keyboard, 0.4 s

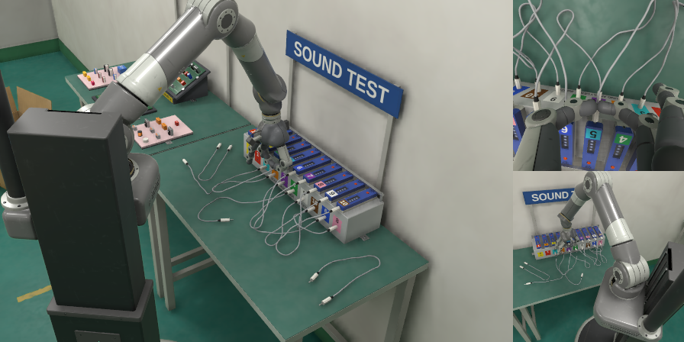R 74 996 1472, 9 100 -4, -61 9 79, 0, tips 0 -14 158, 30 100 174, 0 8 160, -30 101 174. Base. Camera 1912, 1 57 82, 100 -1 0

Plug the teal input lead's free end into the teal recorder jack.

> d7 r1 w6 q1 l1
